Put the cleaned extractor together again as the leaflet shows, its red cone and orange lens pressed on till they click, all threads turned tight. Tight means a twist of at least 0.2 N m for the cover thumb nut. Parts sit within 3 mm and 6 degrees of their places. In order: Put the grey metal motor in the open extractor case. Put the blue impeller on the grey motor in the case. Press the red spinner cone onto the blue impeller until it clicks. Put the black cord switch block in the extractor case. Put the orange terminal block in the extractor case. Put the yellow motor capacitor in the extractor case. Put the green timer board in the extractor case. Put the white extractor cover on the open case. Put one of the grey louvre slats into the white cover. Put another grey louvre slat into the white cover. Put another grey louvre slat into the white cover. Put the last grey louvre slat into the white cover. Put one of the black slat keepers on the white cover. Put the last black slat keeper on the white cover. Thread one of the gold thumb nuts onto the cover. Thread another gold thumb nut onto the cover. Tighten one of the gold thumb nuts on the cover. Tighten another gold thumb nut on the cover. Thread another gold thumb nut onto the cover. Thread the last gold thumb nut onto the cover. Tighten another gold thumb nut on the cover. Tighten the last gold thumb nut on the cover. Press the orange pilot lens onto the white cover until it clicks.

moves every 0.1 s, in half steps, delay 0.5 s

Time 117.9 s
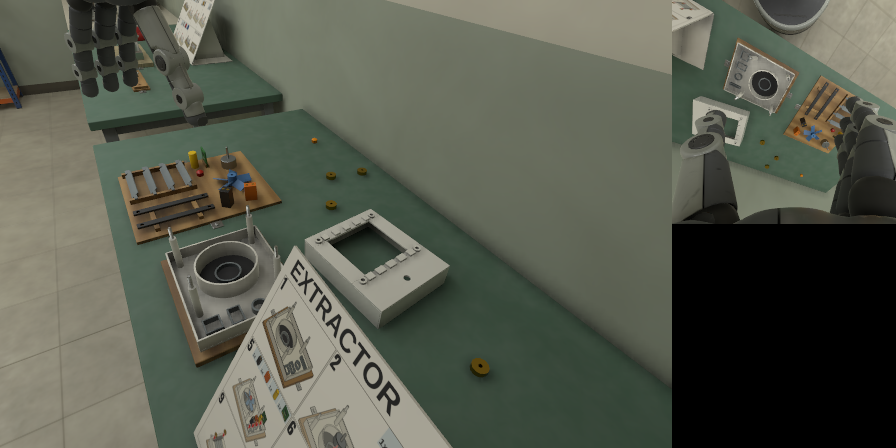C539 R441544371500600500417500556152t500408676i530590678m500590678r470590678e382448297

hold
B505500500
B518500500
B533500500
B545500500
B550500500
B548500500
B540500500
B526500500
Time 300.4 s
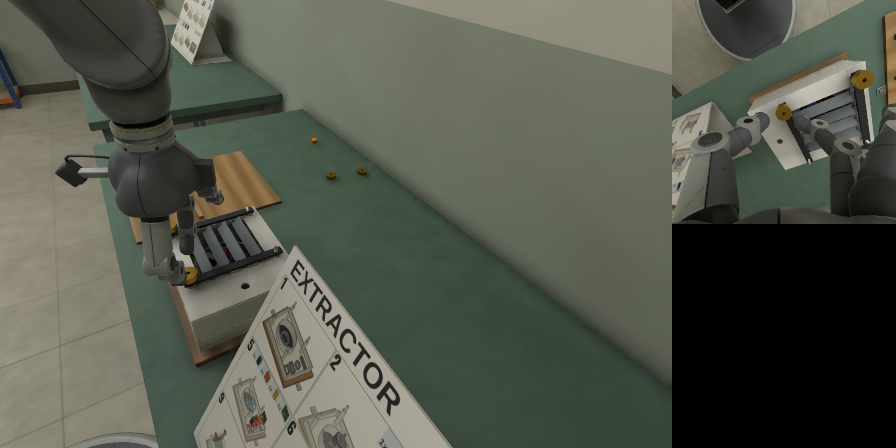C539 R452591342499600503492497600033t500468676i530624658m500524677r470622660e400444307

R500502500500412500500
R500502500500430500500r500503497
R500504500500454500500
R500506500500474500500
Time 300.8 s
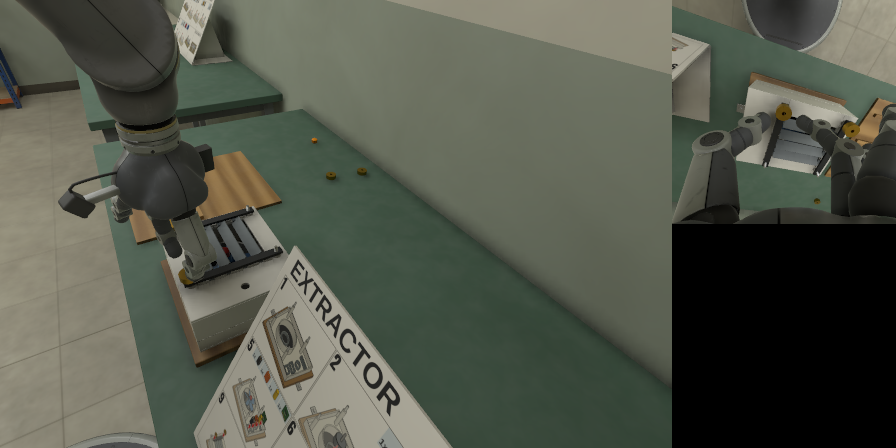C539 R452591342497600502423496563034t500470676i530624657m500527678r470622660e402445307

R502504500500488500500
R500502500500496500500
R500502500r500503497
hold
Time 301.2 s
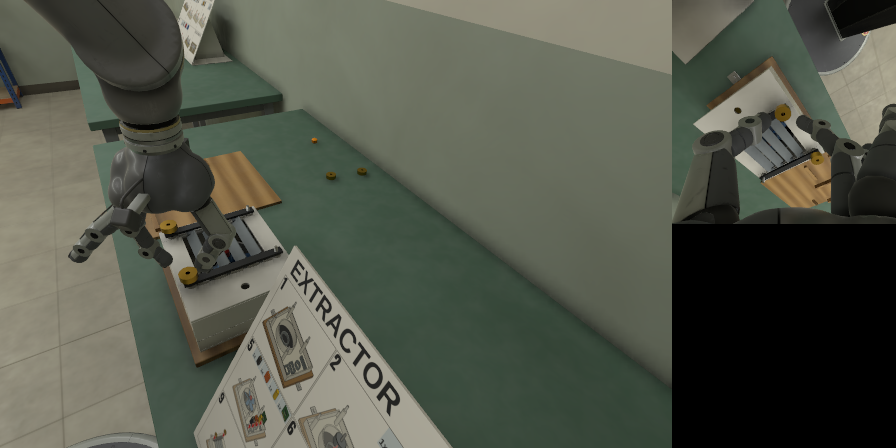C539 R452591342496600500400496503034t500470676i530624657m500527678r470622660e403445308

hold
R500500500r500503497
hold
hold
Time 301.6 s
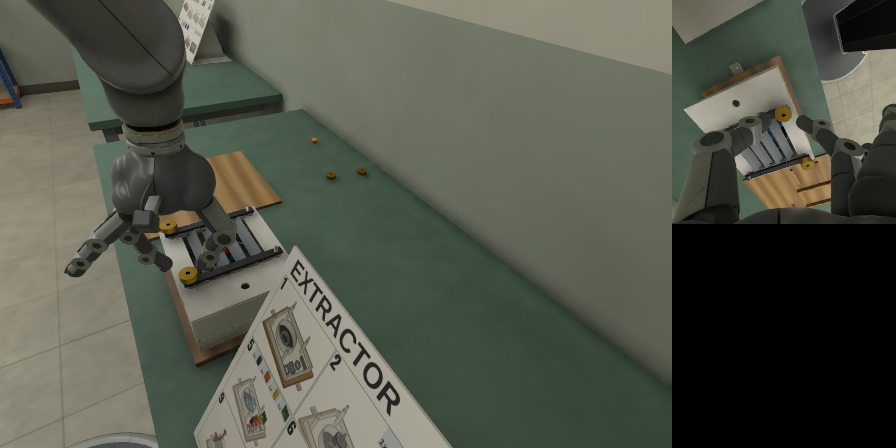C539 R452592342496600500401496490034t500470676i530624657m500527678r470621660e404445308

R500510500r500503497
R500520500
R500524500r500503497
R500522500r500507494
R500512500
hold
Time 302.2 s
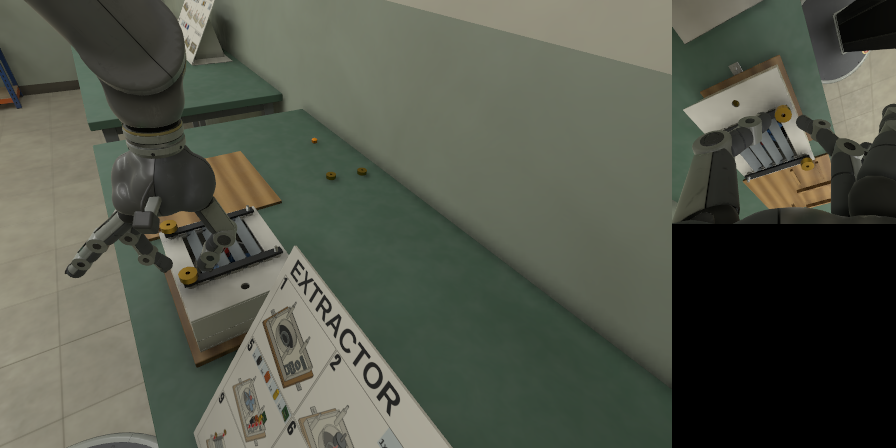C539 R452593342496600500401496490034t500470676i530624657m500527678r470619662e404446309

Rr500503497
hold
Rt500504500m500496500
R500500500500500502500t500505500m500495500
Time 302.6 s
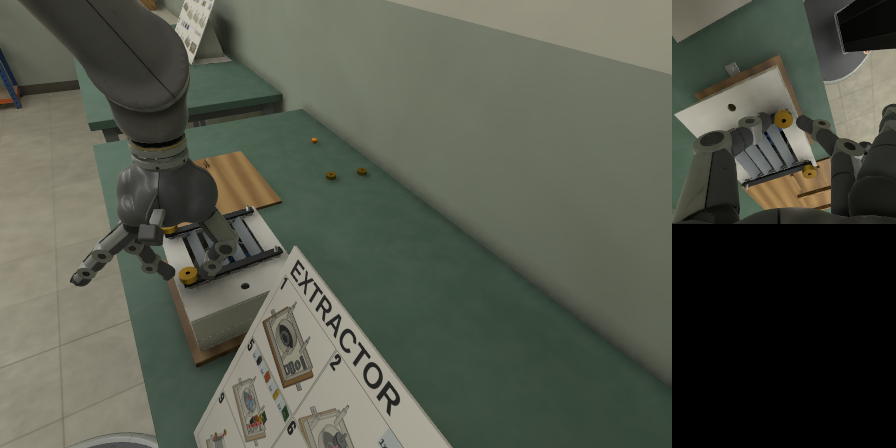C539 R452597342496600499401496490034t500470676i530624657m500527678r470618663e408447312

Rm500495500
Rt500505500m500495500
Rt500505500m500496500
Rt500504499i500499501m500493498r500498502
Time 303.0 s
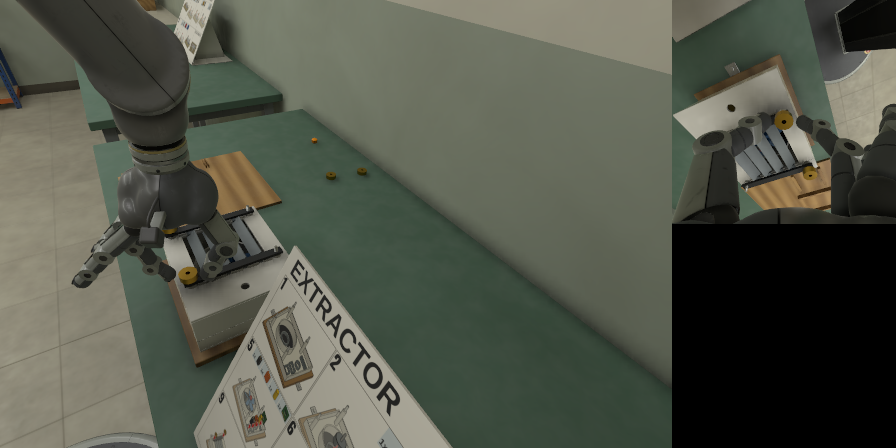C539 R452598342496600500401496490034t500470676i530624657m500527678r470624658e408447312

Rt500508496i500493506m500485494r500493506
Rt500511495m500481492
R500500500500506500500t500510496i500492506m500483493r500492506
R500498500500544500500t500512496i500492506m500481493r500492506
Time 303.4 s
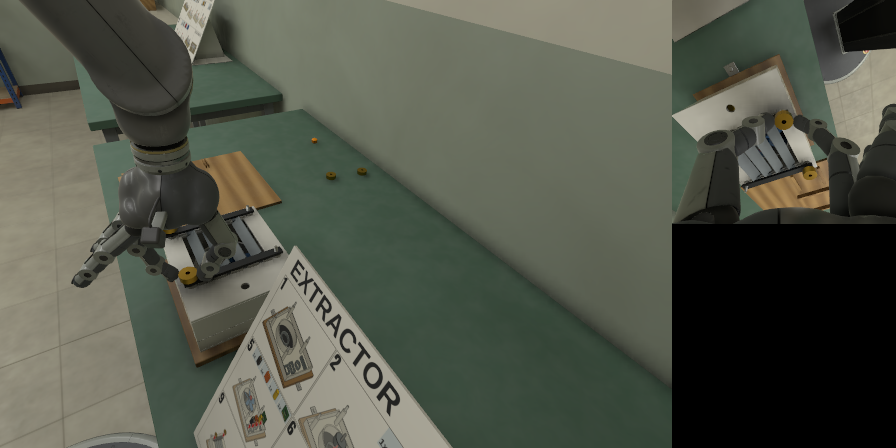C539 R452598342495600500401495490023t500475676i530624657m500522679r470624657e408447312

R500498500500586500500t500513496i500492506m500480493r500492506
R500498500500604500500i500492505r500492505
R500498498500606500500i500492505r500492505
R500500498500604500500i500492505r500492505
R500500500498604500500t500512496i500492505m500481493r500492505e483498510
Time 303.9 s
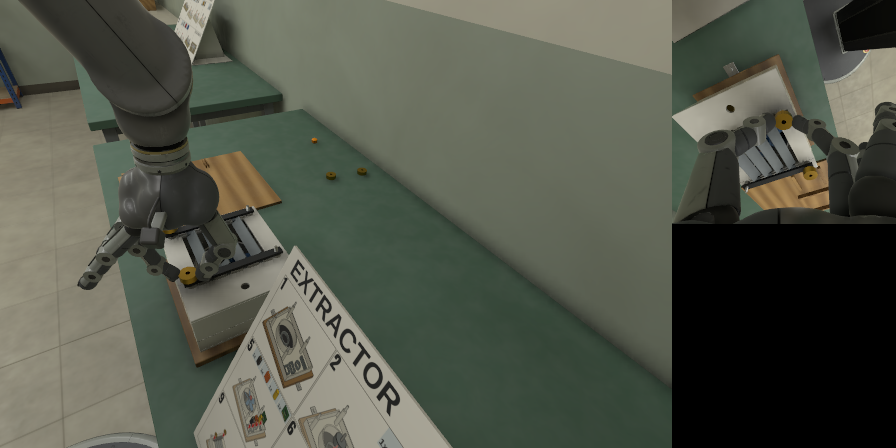C539 R452598342495600500400495492021t500477675i530618663m500521677r470618663e409447312

R498498500498604500500t500511496i500492505m500482493r500492505
R498498500500602500500i500494503m500483493r500494503
R500500498500600500500t500510497m500484494
R498500500500596500500e482500514
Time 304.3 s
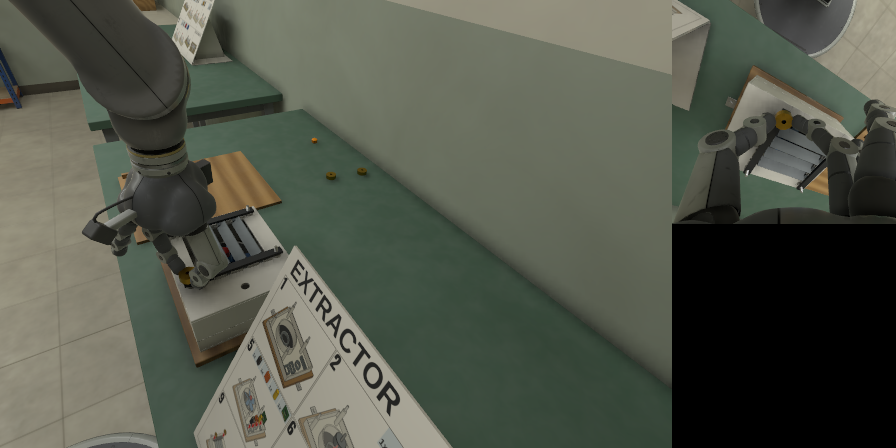C539 R452598342496600503420495560020t500477675i530608669m500520678r470608669e407447313

R498498500500596500500i500498500r500498501
R498498500500598500500
R498500500500598500500i500497501r500498501
R498500500500600502500m500485494
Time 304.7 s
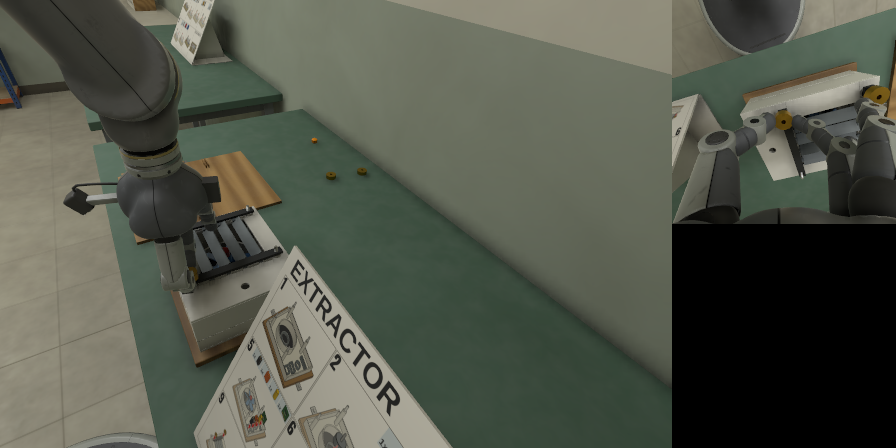C539 R452598342499600505487495599020t500477675i530599675m500520678r470599675e403447314

R498498502500602502500e475508532
R500500502498604500500t500509497r500499500
R500500502498606500500
R500498502500606500500
